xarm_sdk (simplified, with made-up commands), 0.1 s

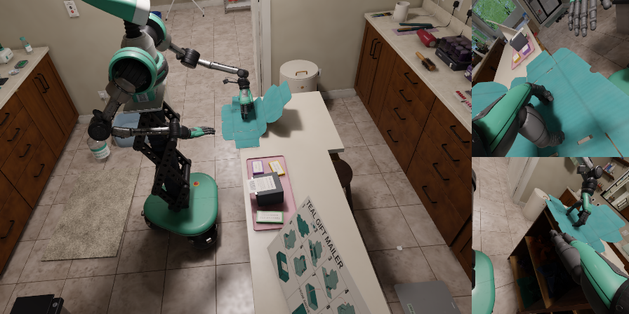R 206 -140 880, 10 9 -99, 69 71 14, 30, tips 56 104 74, 26 143 97, 4 153 102, -18 145 97, -39 123 85. L 466 63 897, 1 -1 -100, 0 100 -1, 63, tips 16 -7 124, 24 -85 125, 7 -84 125, -10 -41 65, -21 -40 58. Base. Camera 428 -1476 2007, -2 73 -68, 100 -5 -8
right.set_servo_cartesian([205.8, -139.9, 879.6, 172.2, 0.4, 135.8])
right.set_gripper_position(262)
right.move_thumb(55.6, 103.6, 74.5)
right.move_index(26.4, 143.1, 97.1)
right.move_middle(4.2, 153.1, 102.0)
right.move_ring(-17.5, 145.1, 97.5)
right.move_little(-39.5, 122.7, 84.7)
left.set_servo_cartesian([465.5, 62.6, 896.8, -179.6, 0.4, -179.9])
left.set_gripper_position(559)
left.move_thumb(15.9, -6.7, 123.9)
left.move_index(24.3, -85.3, 125.3)
left.move_middle(6.7, -84.1, 124.8)
left.move_ring(-9.6, -40.6, 64.6)
left.move_little(-20.8, -39.6, 58.4)
base.move(0.0, 0.0, 0.0)

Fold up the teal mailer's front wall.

right.set_servo_cartesian([207.5, -139.9, 879.1, 172.3, 0.3, 135.8])
right.set_gripper_position(260)
right.move_index(26.4, 143.3, 96.9)
right.move_middle(4.3, 153.3, 101.9)
right.move_ring(-17.4, 144.4, 97.0)
right.move_little(-39.4, 122.7, 84.7)
left.set_servo_cartesian([455.0, 56.8, 883.5, -180.1, 0.0, -180.0])
left.set_gripper_position(536)
left.move_thumb(14.6, -9.3, 124.2)
left.move_index(24.1, -85.4, 125.6)
left.move_middle(6.5, -84.8, 125.4)
left.move_ring(-9.6, -40.6, 64.7)
left.move_little(-20.5, -39.7, 58.5)
base.move(8.4, 6.7, 0.0)
